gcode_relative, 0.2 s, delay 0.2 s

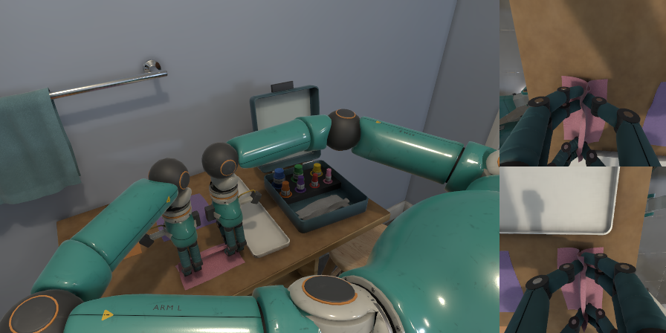R 447 186 32, -1 0 -100, -100 9 1, 0, tips 0 -7 143, 12 6 145, -12 6 145. L 456 289 32, 0 0 -100, 100 -9 0, 0, tips 0 8 143, 12 -7 145, -12 -7 145. Camera -40 427 593, 71 -45 -54, -56 -83 -5

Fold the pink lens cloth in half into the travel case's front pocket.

T1 G91 G1 X0.7 Y-7.5 Z19.4 A0.0 B-0.4 C0.0 S0.1
T1 M100 (index) 0.0 -1.0 -0.7
T2 G91 G1 X0.7 Y-6.9 Z19.5 A0.0 B-0.4 C0.0 S0.0
T2 M100 (thumb) 0.0 -1.4 -0.7
